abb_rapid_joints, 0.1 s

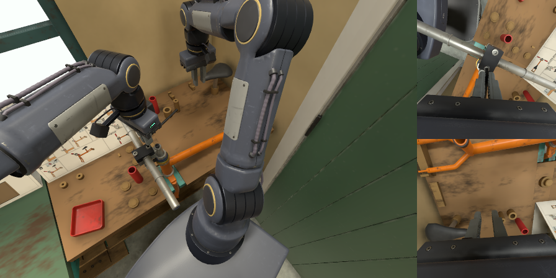R joints 35 15 5 85 -20 70 -7, 401 -489 1022, 0 0 -100, 32 95 0, 20. L joints -49 48 16 73 -22 78 -18, 337 -189 1052, 0 0 -100, 100 6 0, 5. Torso joints 510. Base. Camera 16 -58 1511, 34 -43 -84, -78 -62 0
T_ROB_R: MoveAbsJ [34.9,15.3,4.8,84.8,-19.6,70.5,-6.5], vmax, fine, tool0;
T_ROB_R: g_MoveTo 20.1;
T_ROB_L: MoveAbsJ [-48.9,48.4,15.6,73.4,-21.8,78.3,-17.6], vmax, fine, tool0;
T_ROB_L: g_MoveTo 5.5;
Set_torso [510.5];
Set_base [0.0,0.0,0.0];

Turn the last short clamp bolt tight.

T_ROB_L: MoveAbsJ [-47.9,48.7,17.4,73.6,-23.0,78.4,-24.7], vmax, fine, tool0;
T_ROB_L: g_MoveTo 0.3;
